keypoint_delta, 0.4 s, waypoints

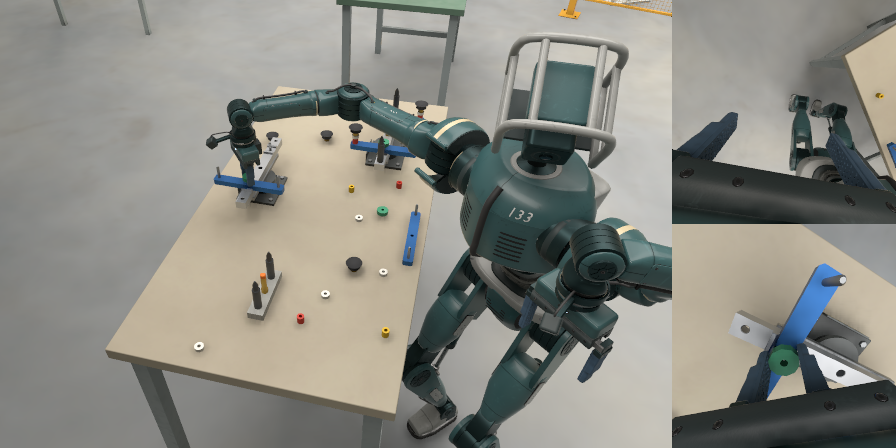R -245 949 1246, 0 100 0, -45 0 89, 33. L 350 721 513, 0 100 0, -53 0 85, 110. Base. Camera 1065, 0 67 74, 100 -1 0

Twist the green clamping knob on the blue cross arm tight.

R501498499505501489491500511 L500500499 B500500500
